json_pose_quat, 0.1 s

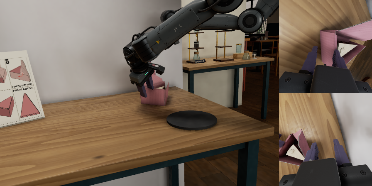R 703 -169 189, 48 21 -85, 59 -79 13, 40. L 640 10 71, 5 -55 -83, -31 -80 51, 40. Base. Camera 255 907 306, 41 -88 -24, -91 -41 -6
{"right": {"position": [0.703, -0.169, 0.189], "rotation": [0.022, -0.908, -0.320, -0.270], "gripper": 0.040}, "left": {"position": [0.640, 0.010, 0.071], "rotation": [0.280, 0.947, -0.141, 0.070], "gripper": 0.040}, "base": [0.000, 0.000, 0.000]}

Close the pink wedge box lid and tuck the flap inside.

{"right": {"position": [0.699, -0.164, 0.186], "rotation": [0.027, -0.906, -0.323, -0.273]}, "left": {"position": [0.638, 0.010, 0.069], "rotation": [0.277, 0.948, -0.141, 0.070], "gripper": 0.039}}
